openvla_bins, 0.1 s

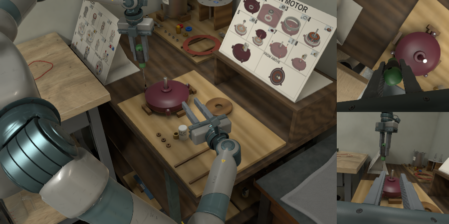R 76 -27 1318, -39 -58 71, 92 -31 25, 34. L -107 -218 1534, 10 73 68, 96 10 -25, 33. Base. Camera 1055, -8 -75 -66

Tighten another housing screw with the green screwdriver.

128 128 128 128 128 128 67 128 129 129 127 112 112 1 128 128 128
